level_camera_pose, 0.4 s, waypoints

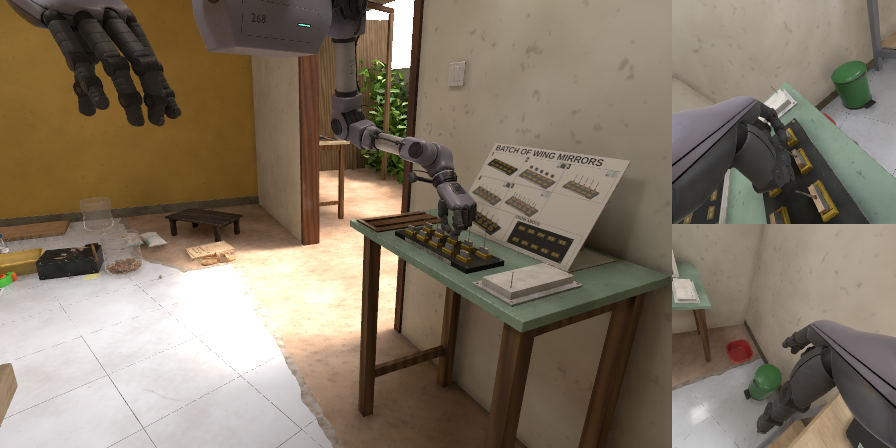R -218 9 419, 7 98 17, 89 1 -46, 96, tips 15 -12 123, 26 105 124, 5 106 125, -16 106 122, -40 102 103. L 305 335 967, 4 100 -8, -33 9 94, 3, tips 15 -33 108, 22 -59 109, 5 -43 74, -11 -40 65, -27 -37 59. Base. Camera 384, 0 30 95, 100 -1 0
R446502355507598517589501454096t500500500i500500500m500500500r500500500l500500500 L576584492504600492467509594003t500500500i500500500m500500500r500500500l500500500 B500500500

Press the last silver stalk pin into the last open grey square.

L581577475503600495467506594004i499500500
